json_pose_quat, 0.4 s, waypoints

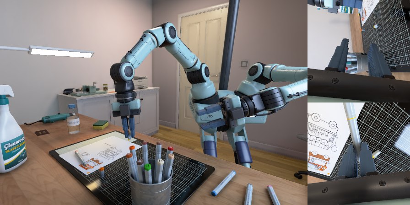R 339 -495 781, 0 9 -100, -5 99 9, 12. L 381 -241 849, 5 -95 -31, -2 31 -95, 39. Camera 929 -377 1008, -98 -5 -18, -5 100 0
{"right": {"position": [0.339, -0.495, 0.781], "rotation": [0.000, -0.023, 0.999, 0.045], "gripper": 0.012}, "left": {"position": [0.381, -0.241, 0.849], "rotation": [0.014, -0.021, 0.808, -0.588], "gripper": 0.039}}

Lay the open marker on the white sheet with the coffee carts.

{"right": {"position": [0.296, -0.575, 0.746], "rotation": [0.001, -0.024, 1.000, 0.005], "gripper": 0.000}}
